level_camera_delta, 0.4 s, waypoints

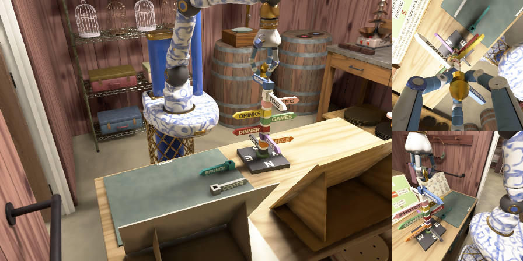R 232 337 1038, -1 100 -1, -50 0 86, 25, tips 0 -18 146, 18 11 147, -20 11 146. Base. Camera 731, -2 48 88, 100 4 0

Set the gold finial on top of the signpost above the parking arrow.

R520500514501496499486t500508496i483494493m516494493 B501500500
